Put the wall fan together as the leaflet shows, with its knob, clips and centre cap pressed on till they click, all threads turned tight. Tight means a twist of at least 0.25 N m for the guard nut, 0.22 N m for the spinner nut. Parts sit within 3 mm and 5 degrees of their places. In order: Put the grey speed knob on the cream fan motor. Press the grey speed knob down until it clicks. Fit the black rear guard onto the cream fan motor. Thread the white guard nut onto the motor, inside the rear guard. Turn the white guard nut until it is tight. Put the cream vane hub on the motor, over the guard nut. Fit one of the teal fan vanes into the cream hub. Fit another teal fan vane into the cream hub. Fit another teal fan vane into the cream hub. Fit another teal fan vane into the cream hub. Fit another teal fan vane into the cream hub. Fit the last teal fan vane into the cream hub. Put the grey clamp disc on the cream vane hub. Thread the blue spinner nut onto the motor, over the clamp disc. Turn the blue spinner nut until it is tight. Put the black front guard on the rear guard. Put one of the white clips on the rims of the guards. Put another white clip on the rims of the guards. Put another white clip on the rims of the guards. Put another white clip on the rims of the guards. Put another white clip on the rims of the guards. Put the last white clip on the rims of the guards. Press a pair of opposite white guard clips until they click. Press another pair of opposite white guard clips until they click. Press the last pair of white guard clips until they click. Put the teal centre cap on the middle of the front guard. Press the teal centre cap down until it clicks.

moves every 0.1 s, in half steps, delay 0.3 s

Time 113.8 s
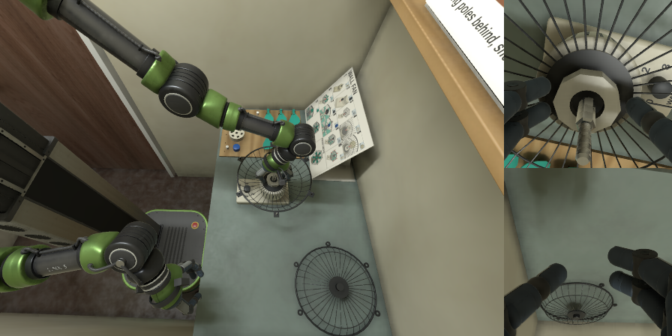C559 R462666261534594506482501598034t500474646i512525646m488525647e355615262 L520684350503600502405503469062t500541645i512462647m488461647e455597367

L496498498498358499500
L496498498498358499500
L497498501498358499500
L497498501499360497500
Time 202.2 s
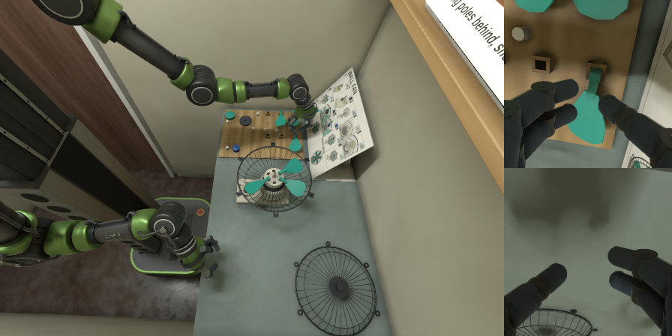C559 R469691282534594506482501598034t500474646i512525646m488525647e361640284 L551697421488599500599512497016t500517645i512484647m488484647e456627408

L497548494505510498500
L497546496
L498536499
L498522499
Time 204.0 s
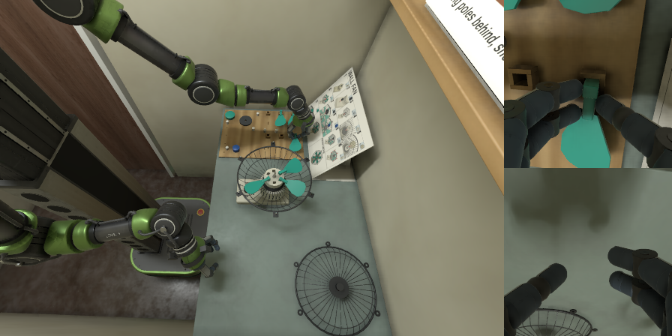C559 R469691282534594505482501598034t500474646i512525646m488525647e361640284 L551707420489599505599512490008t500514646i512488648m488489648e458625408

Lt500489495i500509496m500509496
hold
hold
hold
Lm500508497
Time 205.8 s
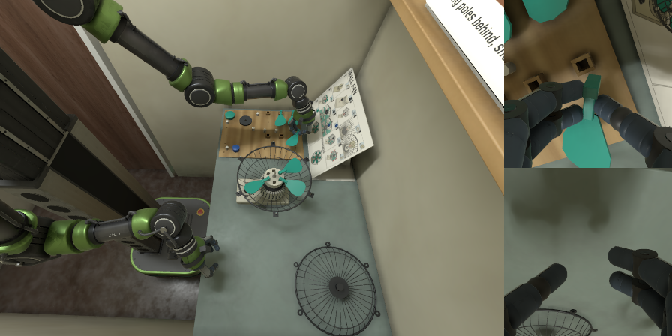C559 R469691282534594505482501598034t500474646i512525646m488525647e361640284 L552695416498599511577508437006t500513645i512489647m488490646e454628408

L505470478508596493500
L505470478510596494500
L503474477512596495500
L503474477512594495500
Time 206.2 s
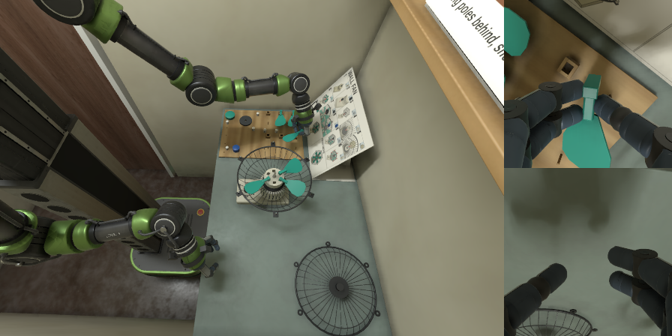C559 R469691282534594505482501598034t500474646i512525646m488525647e361640284 L553690413510599514535510407006t500513645i512489647m488490646e456627409

L503476477513594496500
L503478477513594497500
L506480476514594498500
L506482476515592497500
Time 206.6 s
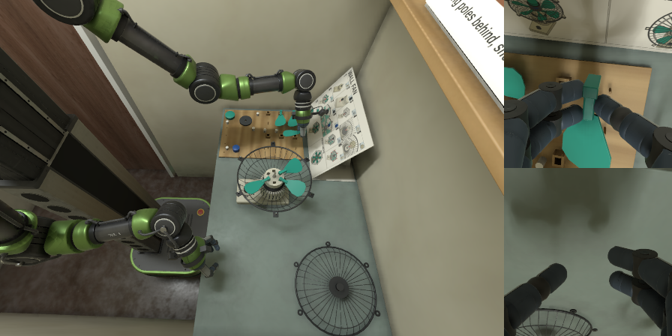C559 R469691282534594505482501598034t500474646i512525646m488525647e361640284 L554687410520597513484516403006t500513645i512489647m488490646e460623408

L506484476515592497500
L504486475517592498500
L505486473517592498500
L503488472517592498500
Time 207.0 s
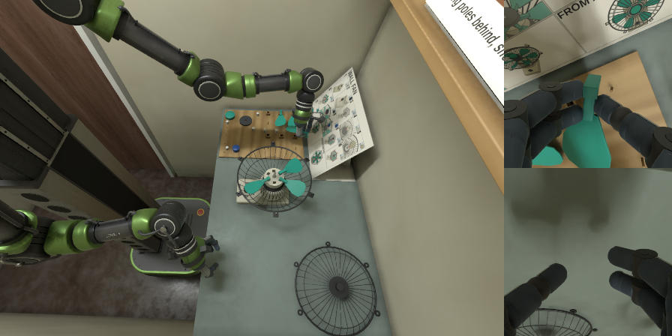C559 R469691282534594505482501598034t500474646i512525646m488525647e361640284 L555684406528596509438525425006t500513645i512489647m488490646e465619406

L504488471518592496500
L502490470520590497500
L501488467520590497500
L500486466521590499500
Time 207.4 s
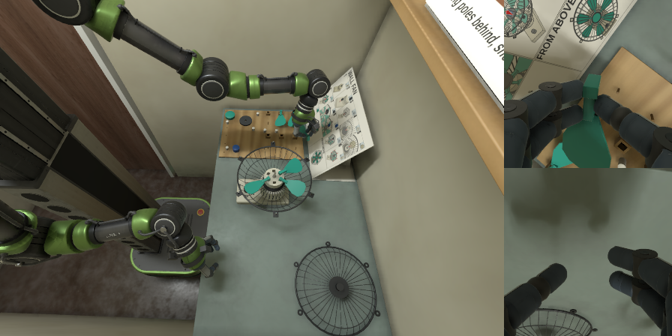C559 R469691282534594505482501598034t500474646i512525646m488525647e361640284 L557682402532595502411531468006t500513645i512489647m488490646e468616402

L497484462520592501500
L493482461519592503500
L489478456518592505500
L485474451519592507500
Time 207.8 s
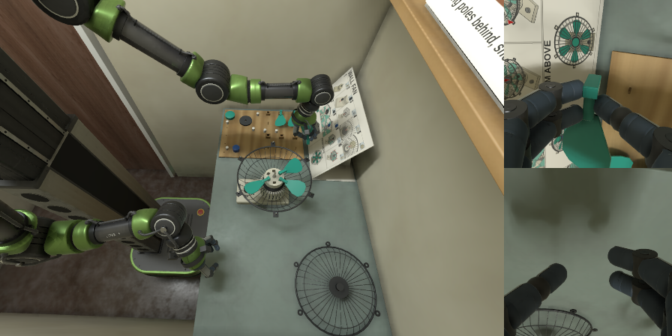C559 R469691282534594505482501598034t500474646i512525646m488525647e361640284 L557681396533594496407533518006t500513645i512489647m488490646e469615398

L480466447519592507500
L475462444517592506500
L468456441515594506500
L462450438513594505500
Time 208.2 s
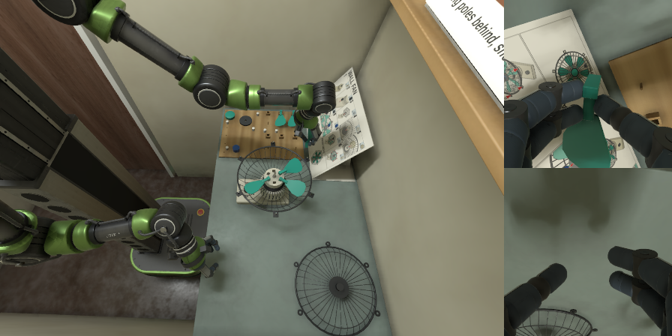C559 R469691282534594505482501598034t500474646i512525646m488525647e361640284 L555677388526596489428527564006t500513645i512489647m488490646e467617392

L458446433513594505500
L454444431513594505500
L451444430513594505500
L449444429512596504500
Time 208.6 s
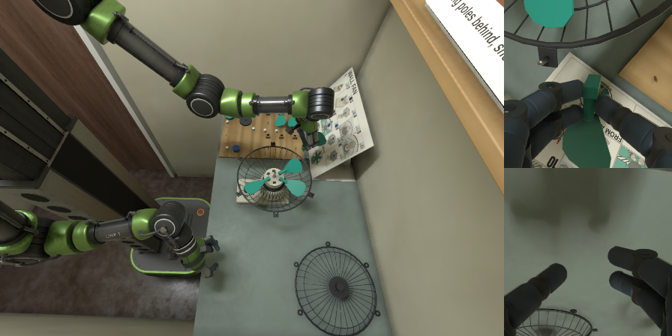C559 R469691282534594506482501598034t500474646i512525646m488525647e361640284 L550669378517597486470519593006t500513645i512489647m488490646e462621387

L445448429511596506500
L443454428511596506500
L442462429509596505500
L443472432508596506500
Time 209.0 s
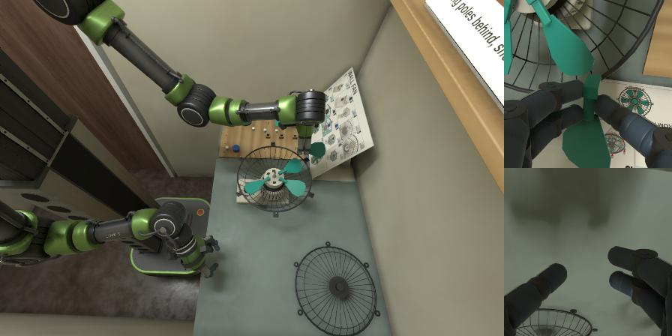C559 R469691282534594506482501598034t500474646i512525646m488525647e361640284 L542661367507599486521512597006t500513645i512489647m488490646e455626382

L445482433506596505500
L444494435506596505500
L445508438504596505500
L444522442504596505500
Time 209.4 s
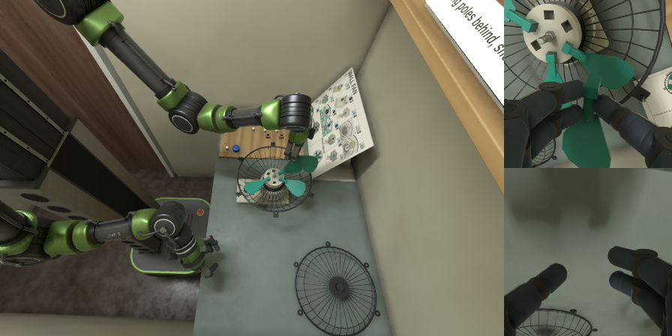C559 R469691282534594506482501598034t500474646i512525646m488525647e361640284 L533656355497599490567510573006t500513645i512489647m488490646e448630379

L447542446502594505500
L451560452500588504500
L464572466500564504500
L479570480499538502500
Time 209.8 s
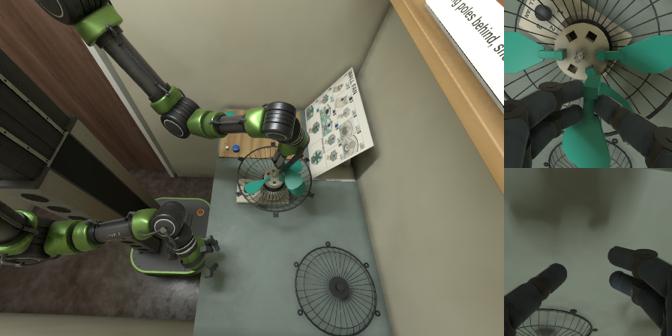C559 R469691282534594506482501598034t500474646i512525646m488525647e361640284 L525659346490599496595510529006t500513645i512489647m488490646e441634378

L488550492
L494528499498506499500
hold
hold
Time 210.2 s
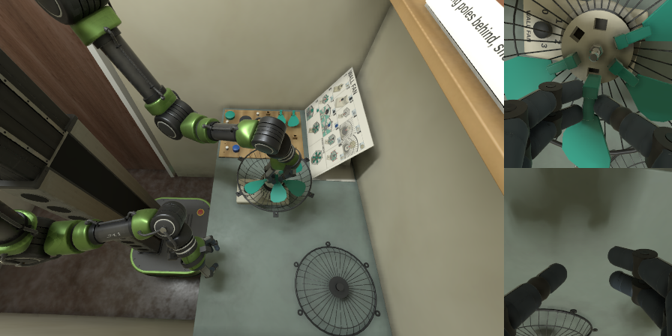C559 R469691282534594506482501598034t500474646i512525646m488525647e361641284 L520669341488599500599512501006t500513645i512489647m488490646e436637379

hold
L497500501500500500500
L497504501500502504500
L499508502500504509500
L499508502499504511500
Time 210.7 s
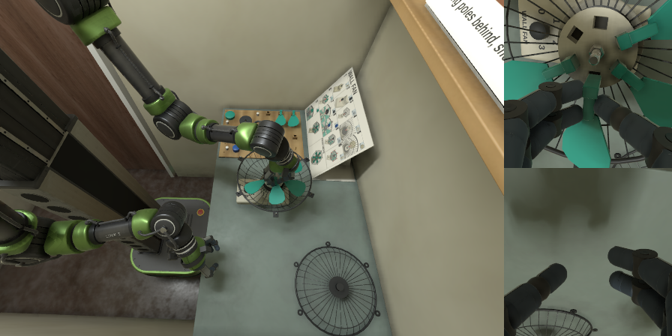C559 R469691282534594506482501598034t500474646i512525646m488525647e361640284 L520671341488599499599512501006t500513645i512489647m488490646e435637380

L499508502i500510496
hold
L497504501
L497504501
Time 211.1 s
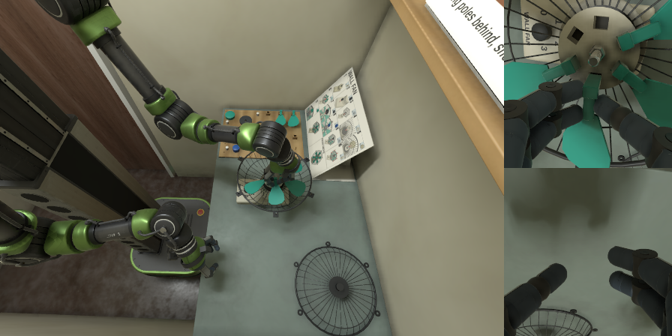C559 R469691282534594506482501598034t500474646i512525646m488525647e361640284 L520672341484599500599516499006t500513645i512489647m488490646e437636380

L497504501
L497506501
L499508502
L499510502
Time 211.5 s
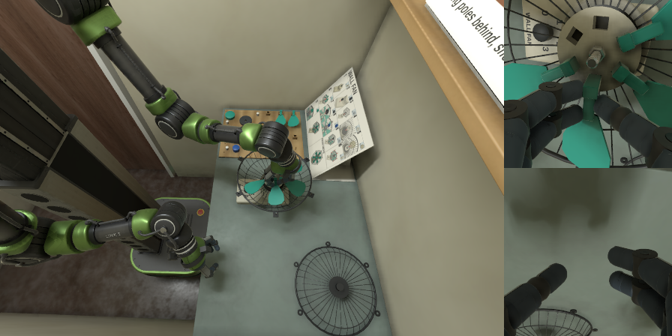C559 R469691282534594506482501598034t500474646i512525646m488525647e361640284 L520673341483598500598517499006t500513645i512489647m488490646e437636380

L499512502500498500500
L497512501
L497510501
L497508501
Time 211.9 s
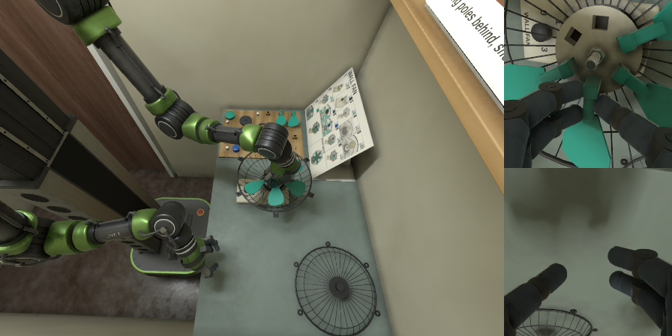C559 R469691282534594506482501598034t500474646i512525646m488525647e361640284 L520675341483598499598517499006t500513645i512489647m488490646e437636380

hold
hold
hold
hold
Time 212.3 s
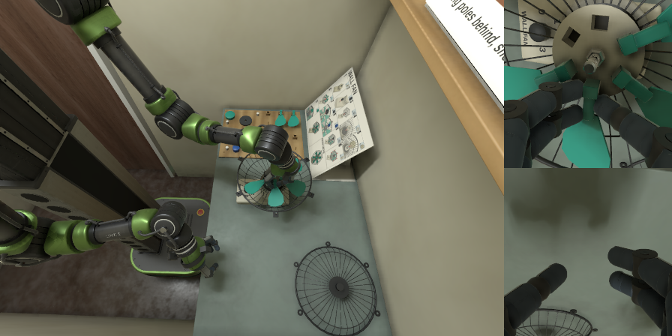C559 R469691282534594506482501598034t500474646i512525646m488525647e361640284 L520676341483598499598517499006t500513645i512489647m488490646e437636380

hold
hold
hold
L499498502t500495498i500505498m500504499
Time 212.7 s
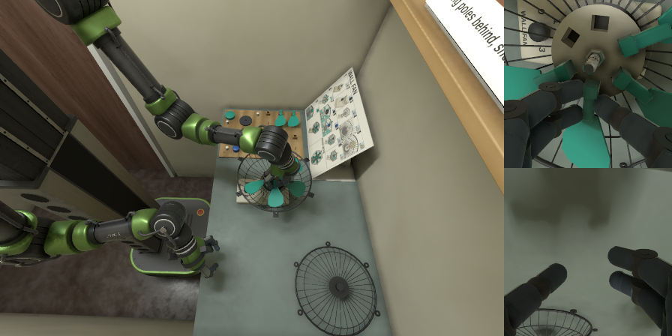C559 R469691282534594506482501598034t500474646i512525646m488525647e361640284 L520676341483598499598517499006t500512645i512489647m488490646e437636380

Lt500501500i500501500m500501500
Lt500502500i500498500m500499500
Lt500503500i500497500m500497500
Li500497500m500497500
Lt500502500
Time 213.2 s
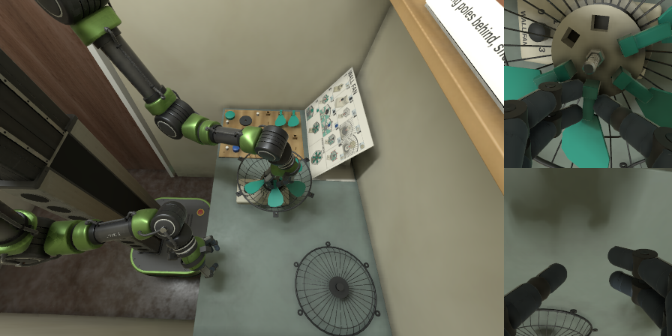C559 R469691282534594506482501598034t500474646i512525646m488525647e361641284 L520676341483598499598517499008t500514645i512489647m488489647e437636380

Lt500502500i500498500
Li500498500
Lt500502501
L497498501t500502501i500498500
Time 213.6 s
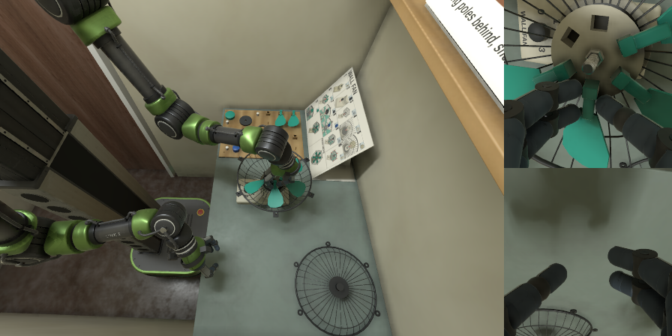C559 R469691282534594506482501598034t500474646i512525646m488525647e361641284 L520676341483598499598517499012t500516644i512486647m488486647e437636380

L497482501
L497454501
L499432502i500498500m500498500
L497422501t500499500i500499500
L497434501
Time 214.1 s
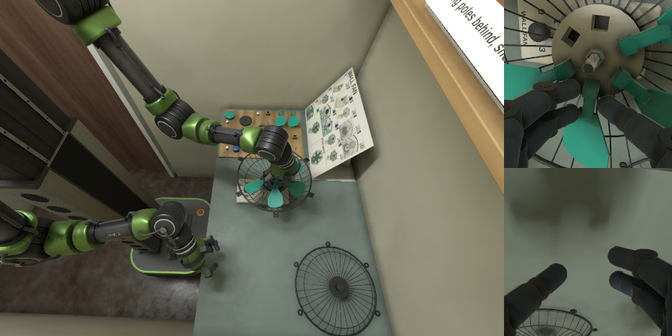C559 R469691282534594506482501598034t500474646i512525646m488525647e361641284 L520675341483598499598517499015t500517645i512485647m488486647e437636380

L497456501
Li500501500
Lt500501500
hold
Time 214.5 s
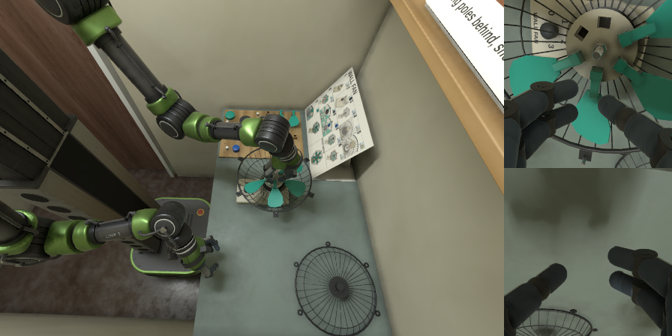C559 R469691282534594506482501598034t500474646i512525646m488525647e361640284 L520664341483599499599517499015t500517645i512483647m488484647e440635378

hold
B500501500
B499510500
B498525499
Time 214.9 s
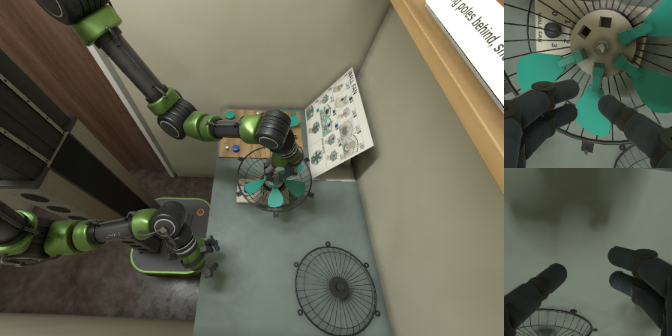C559 R469691282534594506482501598034t500474646i512525646m488525647e361640284 L520663341483598499598517499016t500517645i512484647m488484647e440635378

B496539499
B495546499
B495544499
B497534499
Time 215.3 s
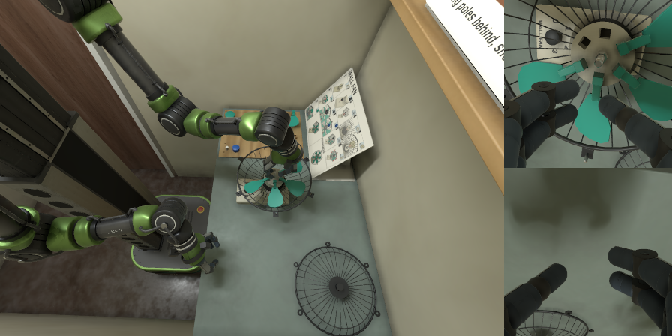C559 R468691290534594506482500598034t500474646i512525646m488525647e360640293 L519663349483598500598517499016t500517645i512484647m488484647e439635388

B499517500
L500500482503500499500
hold
hold
